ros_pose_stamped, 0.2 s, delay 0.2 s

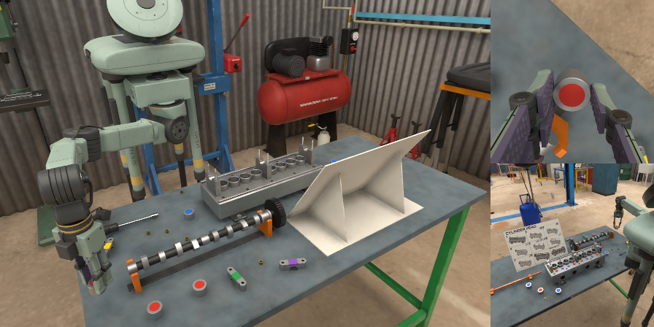R 753 -367 95, 0 0 -100, -76 -65 0, 33. Base. Camera 1382 -326 652, -77 43 -47, 50 86 -3
pose: {position: {x: 0.7531, y: -0.3666, z: 0.0949}, orientation: {x: 0.909, y: -0.417, z: 0.002, w: 0.000}}
gripper: {position: 0.0334}
base: {forward: 0.0000, left: 0.0000, turn_left: 0.000}

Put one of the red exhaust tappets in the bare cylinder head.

pose: {position: {x: 0.7176, y: -0.2971, z: 0.1542}, orientation: {x: 0.886, y: -0.464, z: 0.002, w: 0.001}}
gripper: {position: 0.0300}
base: {forward: 0.0000, left: 0.0002, turn_left: 0.000}
